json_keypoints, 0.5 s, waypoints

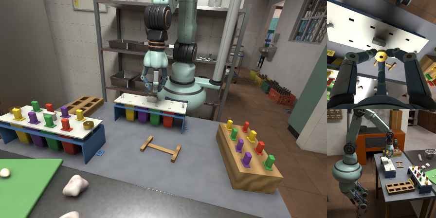R 377 -31 160, 1 1 -100, 10 99 1, 22, tips 0 -20 146, 17 10 145, -15 9 146. Base. Camera 947 177 383, -86 -24 -45, -31 95 8
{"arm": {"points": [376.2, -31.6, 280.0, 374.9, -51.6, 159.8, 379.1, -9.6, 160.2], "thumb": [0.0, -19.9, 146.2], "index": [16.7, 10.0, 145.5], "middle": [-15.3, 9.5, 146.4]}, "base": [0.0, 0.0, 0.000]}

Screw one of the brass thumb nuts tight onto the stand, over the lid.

{"arm": {"points": [377.7, -137.3, 296.1, 385.4, -149.9, 176.2, 370.6, -125.6, 176.0], "thumb": [0.0, -5.1, 139.4], "index": [-0.3, -0.4, 135.4], "middle": [3.1, -2.8, 134.9]}, "base": [0.2, 0.3, 0.000]}
